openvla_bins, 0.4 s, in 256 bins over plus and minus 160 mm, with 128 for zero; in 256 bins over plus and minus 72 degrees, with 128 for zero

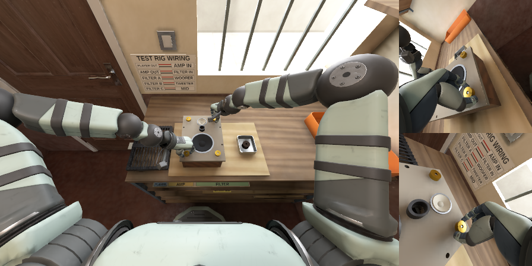R 76 -75 676, 0 57 82, -33 -77 54, 16, tips 11 20 104, 13 59 105, 5 37 53, -9 36 47. L -56 88 567, -1 57 82, -92 31 -23, 12, tips 15 -23 104, 13 -58 105, 5 -38 53, -9 -36 47. Base. Head 0 55. Camera 637, 0 -57 -82

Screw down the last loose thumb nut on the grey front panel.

129 127 128 129 116 112 49 129 128 128 127 128 128 128 127 134 128 126 133 128 127 128 128 116 111 35 128 128 128 128 128 128 128 128 128 128 128 128 128 128 128 128 128
